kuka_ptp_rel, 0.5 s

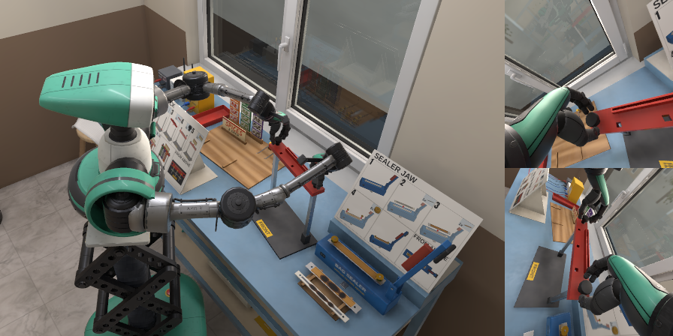R joints 90 10 -63 38 99 -84 -60, 619 -30 323, 0 0 -100, 5 100 0, 33, tips 15 23 124, 24 71 126, 6 71 125, -9 40 65, -22 39 59. L joints 85 45 -70 106 49 -106 87, 536 207 323, 0 0 -100, -78 -62 0, 34, tips 16 -22 125, 24 -70 125, 7 -71 126, -10 -40 66, -22 -39 59. Torso joints 296. Base. Camera 202 -1042 1317, 14 73 -66, 99 -15 4

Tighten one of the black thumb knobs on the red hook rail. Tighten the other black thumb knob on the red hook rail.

R: PTP_REL {A1 -1.63, A2 4.01, A3 -0.34, A4 8.35, A5 -2.09, A6 4.07, A7 9.78}
R: GRIP(21.3)
R: SET_thumb({thumb_x -0.2, thumb_y 2.6, thumb_z 0.1})
R: SET_index({index_x 0.1, index_y -6.6, index_z 0.0})
R: SET_middle({middle_x 0.0, middle_y -7.0, middle_z 0.0})
L: PTP_REL {A1 -0.62, A2 2.34, A3 0.61, A4 1.84, A5 0.71, A6 4.20, A7 -5.49}
L: GRIP(9.4)
L: SET_thumb({thumb_x -1.1, thumb_y -7.9, thumb_z 0.1})
L: SET_index({index_x 0.0, index_y 6.9, index_z 0.6})
L: SET_middle({middle_x 0.0, middle_y 7.4, middle_z 0.1})
